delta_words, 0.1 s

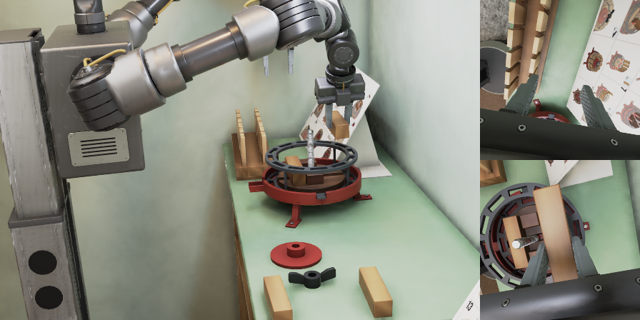R 215 457 1511, 0 94 35, 100 -3 8, 33. L 92 404 1888, 0 100 0, 100 0 9, 60. Base. Camera 676, -2 34 94, 100 6 0

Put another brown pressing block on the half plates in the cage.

R left 18 down 21 near 1 tipnear 1 tipleft 2 close 33 L right 0
